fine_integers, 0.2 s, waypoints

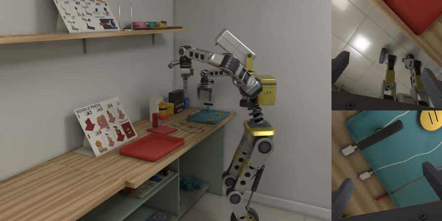R 259 -644 133, 0 1 -100, -75 66 1, 105. L 427 232 386, 0 0 -100, 0 -100 0, 110. Base. Camera 455 2168 757, 4 -97 -25, -100 -4 -1
25877,-64421,13295,-12985,28598,129,10517,42736,23187,38578,31413,18,4,11000,0,0,0

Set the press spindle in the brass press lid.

23510,-67710,11995,-15925,27120,3,10517,42756,23203,38554,31414,21,-5,11000,-3,-1,1
